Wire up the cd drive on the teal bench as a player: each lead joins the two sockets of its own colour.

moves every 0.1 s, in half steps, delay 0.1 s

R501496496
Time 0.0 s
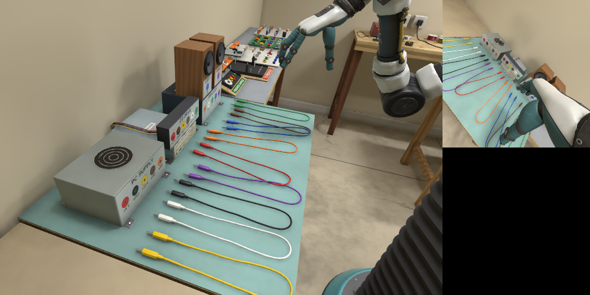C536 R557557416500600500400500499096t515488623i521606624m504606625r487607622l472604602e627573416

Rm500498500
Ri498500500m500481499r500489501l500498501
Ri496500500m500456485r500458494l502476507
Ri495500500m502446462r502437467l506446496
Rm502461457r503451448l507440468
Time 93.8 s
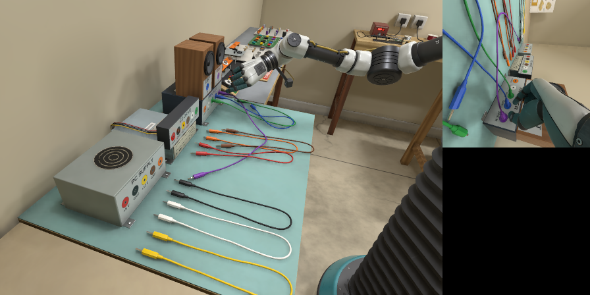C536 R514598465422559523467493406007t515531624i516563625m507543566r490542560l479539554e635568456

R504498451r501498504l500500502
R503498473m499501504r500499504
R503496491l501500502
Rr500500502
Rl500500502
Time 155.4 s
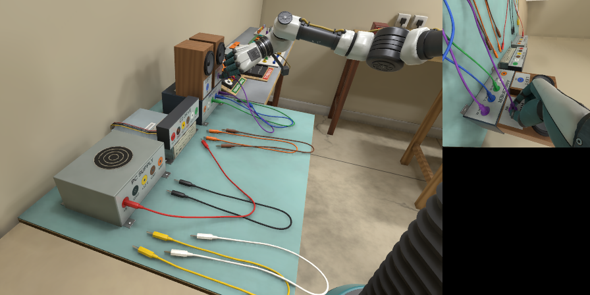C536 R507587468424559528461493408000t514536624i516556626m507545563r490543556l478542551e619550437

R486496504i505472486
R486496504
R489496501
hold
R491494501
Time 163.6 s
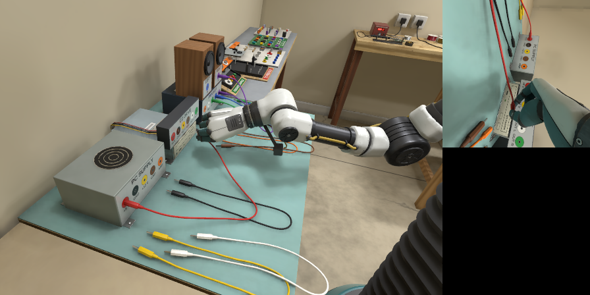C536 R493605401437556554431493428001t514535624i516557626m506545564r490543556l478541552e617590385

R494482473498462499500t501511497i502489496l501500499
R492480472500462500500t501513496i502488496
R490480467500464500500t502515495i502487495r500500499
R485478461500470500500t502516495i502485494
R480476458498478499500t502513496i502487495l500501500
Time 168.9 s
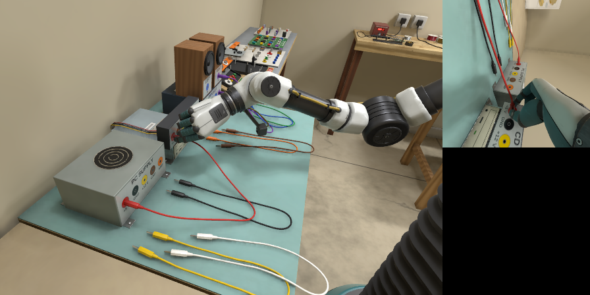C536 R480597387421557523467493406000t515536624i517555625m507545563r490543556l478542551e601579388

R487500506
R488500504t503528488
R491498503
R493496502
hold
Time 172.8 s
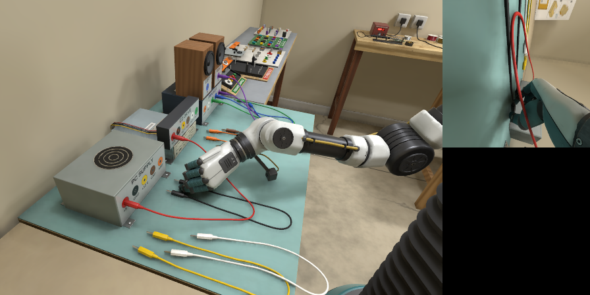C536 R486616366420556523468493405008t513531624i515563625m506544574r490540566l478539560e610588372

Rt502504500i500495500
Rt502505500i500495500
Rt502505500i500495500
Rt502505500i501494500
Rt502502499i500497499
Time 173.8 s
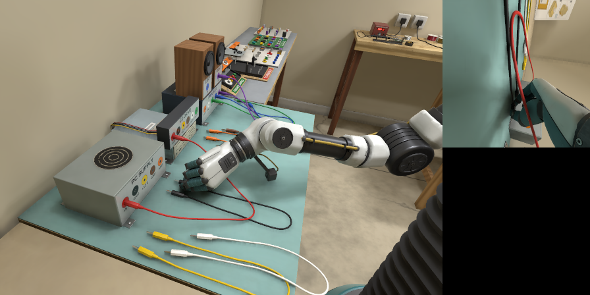C536 R486616365420556523468493405000t513537624i516557626m506544572r490540563l479539557e610588372

Rm500500497r500500497
Rm500500497r500500497l500500498
hold
R503496499m500500497r500501497l500501498
R503486499
R504470501m500500497
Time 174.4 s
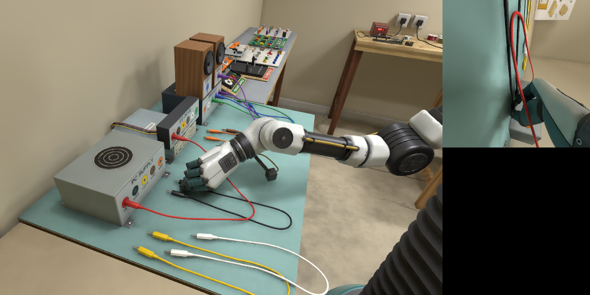C536 R486616365420556523468493405000t513537624i516557626m506544567r490540559l479539553e610588372

R503444505t503512496i502487495m500500497r499501499l500501499
R504426512t503508498i502491497
R506414527t502509498m500501499r500502499
R508412545l500501500
R512428565t501510497i501491497m500500501r500501500
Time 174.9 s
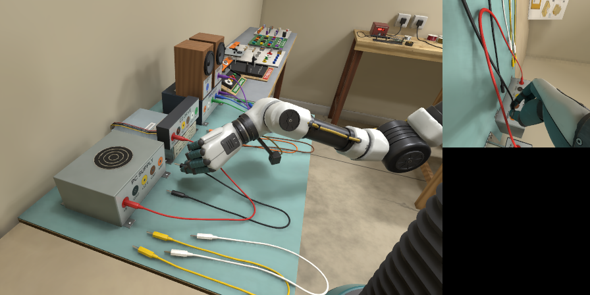C536 R487602369420556523468493405000t514535625i516557626m506544563r490542557l479541552e609587375

R514450578
R515476581t502511497i501490497
R513496574t502509497i501491497
R510514552
R504524531
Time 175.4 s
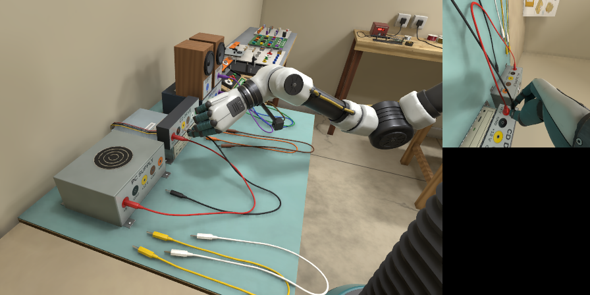C536 R489592388420556523468493405000t514536625i516557626m506544564r490543557l478542552e610584394

R494524513
R485514506
R489504503
R496500501
hold
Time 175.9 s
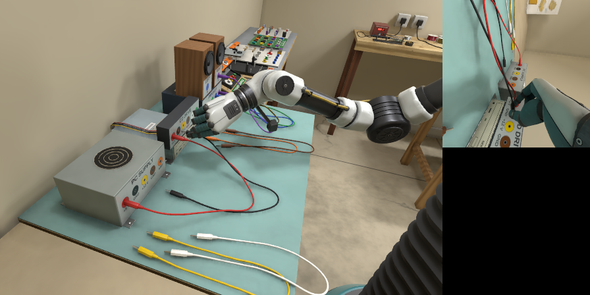C536 R487597392420556523468493405000t514536625i516557626m506544564r490543557l478542552e610582396

hold
hold
R503496499499490497500
R501496503498482493500
R500494506498478493500t501510497i502490497
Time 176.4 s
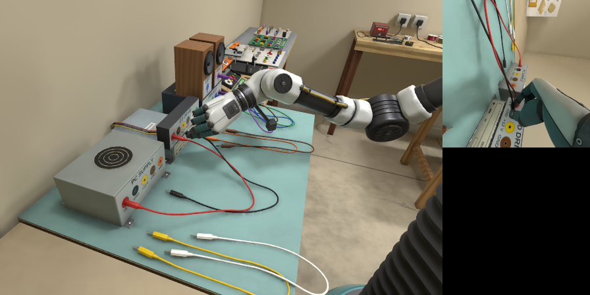C536 R487597392420557519472493404000t514536625i516557626m506544564r490543557l478542552e609582397

R499494504498476493500i502491497
R499494502498476493500
R500492500498478493500
R497494501497486495500
R495494503
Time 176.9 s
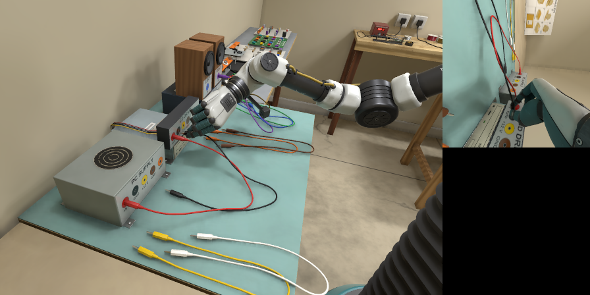C536 R486597393422562503491493401000t514536624i517557626m506544564r490543557l478542552e603574402

R493496502
R493494502
R496496501i501490497
Rt501511497i501488496m500500499
Rt501513496i501487495
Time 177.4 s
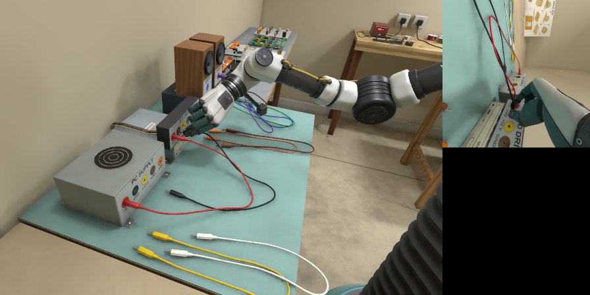C536 R485597394422563501492492401000t514536624i517557626m506545564r490543557l478542552e600572402

Rt501515495i502485494r500501499
Rt501517494i503483494l500500499
R503496497t501518494i503483494
R511496493
R511498493m500501499
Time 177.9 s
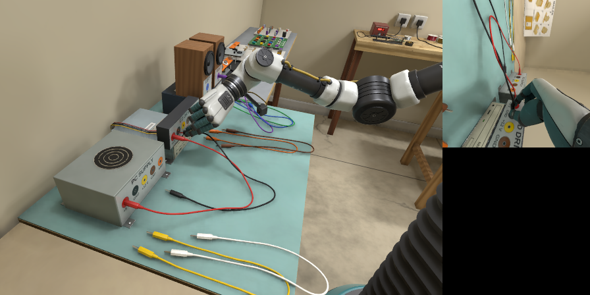C536 R486597394422563501492492401000t513537624i516557626m506545563r490543556l478542551e600572402

Rt503512496i502487495
Rt503508498i501490497
Rm500499501l501500501
Ri501491497r500499501
R503496499
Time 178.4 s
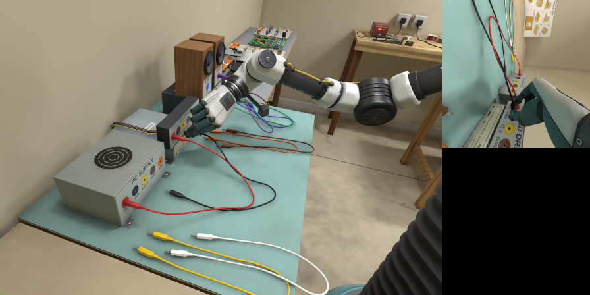C536 R487597393422563502492492401000t513536625i516557626m506545563r490543556l478542551e602573402

hold
R503496497501508503500
R504496495503516505500
R504498493503520505500
R502496494503520505500
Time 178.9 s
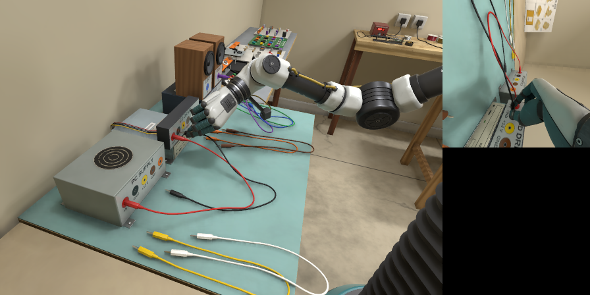C536 R487597393421561508485493401000t513535625i516557626m506544564r490542557l479542552e604575401

R501498496503522505500
R502498494501522504500
R502498494501520504500
R502498494503518505500
R499496497503512503500
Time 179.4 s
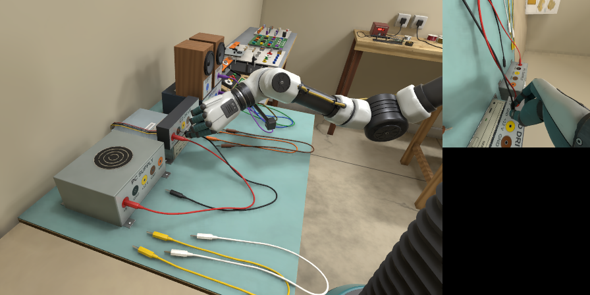C536 R487598393422558523467493406000t513535625i516557626m506544564r490542557l479542552e608581396

R494496500
R492496504500502500500
R493498502
hold
hold
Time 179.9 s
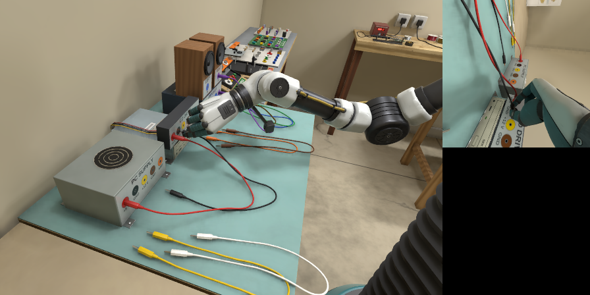C536 R485598393423557527463493407000t513535625i516557626m506544564r490542557l479542552e607582394

Rt502512496i502490496
Rt502513496i502488496
Rt501511497i501490497
R500494500r499501499
R497494501t502513496i502487496m500501499l500500499
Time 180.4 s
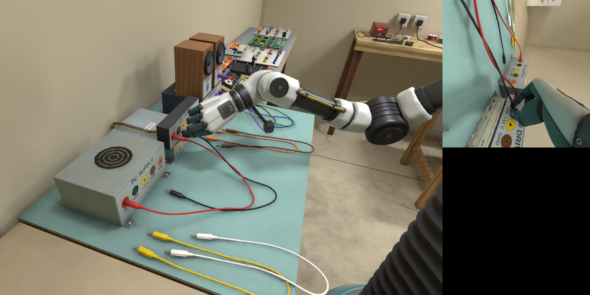C536 R485598393423557527463493407000t513536625i516557626m506544564r490542557l479542552e607582394

R496494501t503515495i503485495
R496496501t503518494i503483494
Rt502520493i503481493
Rt503521492i503480491
Rt503522491i504479490
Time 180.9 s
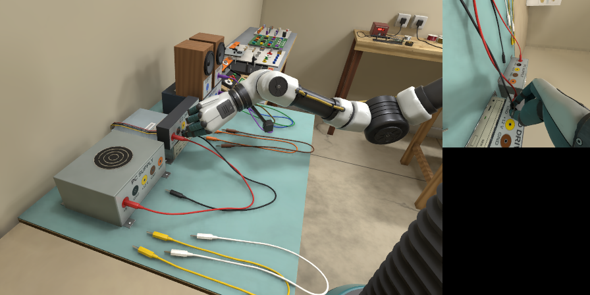C536 R484597393423558527463493407000t513536625i516556626m506545563r489543556l478542551e606581393

Ri504479491
hold
R496496501
R492496504
R491496503
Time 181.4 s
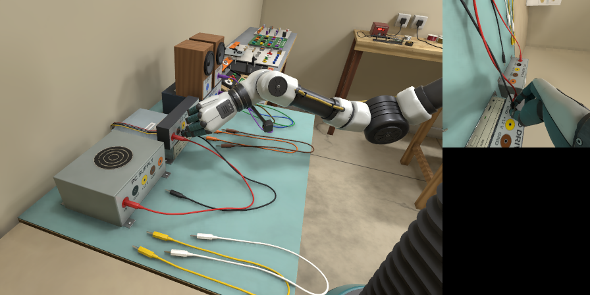C536 R484597393423558527463493407000t513537624i516557626m506545563r489543556l478542551e606581393

R491496503
R491494503
R488494504
hold
hold
